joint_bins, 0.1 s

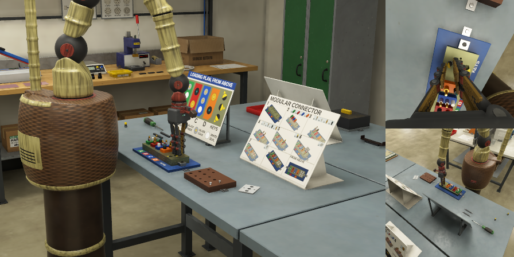R joints 49 18 50 98 0 13 -142, 318 -324 60, 0 0 -100, -100 -5 0, 18. Torso joints 413. Base. Camera -1179 -1857 725, 69 67 -26, 70 -72 0

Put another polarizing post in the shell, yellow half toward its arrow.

128 126 127 129 128 129 128 34 128 128 128 128
